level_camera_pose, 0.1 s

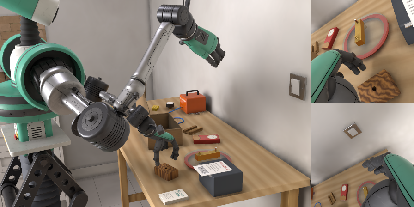R 131 163 1103, -7 45 89, 93 35 -10, 96, tips 15 -12 123, 21 106 124, 4 106 125, -13 107 122, -28 104 102. L 15 594 1240, 0 100 2, -79 2 -61, 63, tips 15 -8 124, 24 -86 126, 6 -86 125, -10 -40 67, -21 -39 60. Base. Camera 659, -1 29 96, 100 4 0
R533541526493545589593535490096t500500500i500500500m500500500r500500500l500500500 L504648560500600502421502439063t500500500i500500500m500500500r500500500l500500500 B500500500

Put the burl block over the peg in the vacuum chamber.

L504655560500600501421501439055t500491500i500504500m500504500r500500499l501500499
